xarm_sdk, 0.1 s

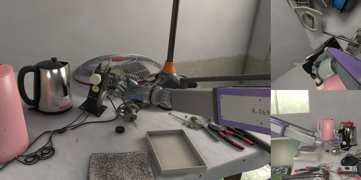R 871 61 179, 39 68 61, 66 26 -71, 0, tips 18 49 118, 18 68 123, 5 39 112, -13 111 117, -28 102 98. Camera -46 466 560, 81 -44 -40, -46 -89 5
arm.set_servo_cartesian([871.2, 60.6, 179.0, -49.1, -20.3, -46.5])
arm.set_gripper_position(0)
arm.move_thumb(17.7, 49.1, 117.6)
arm.move_index(18.3, 68.4, 123.3)
arm.move_middle(4.8, 39.4, 112.4)
arm.move_ring(-13.3, 111.3, 117.0)
arm.move_little(-28.4, 101.5, 98.4)

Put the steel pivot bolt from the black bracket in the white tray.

arm.set_servo_cartesian([871.2, 62.1, 184.1, -51.7, -20.9, -44.3])
arm.move_thumb(17.7, 67.3, 104.5)
arm.move_index(18.0, 64.5, 122.7)
arm.move_middle(5.0, 37.7, 111.7)
arm.move_ring(-13.3, 111.2, 117.1)
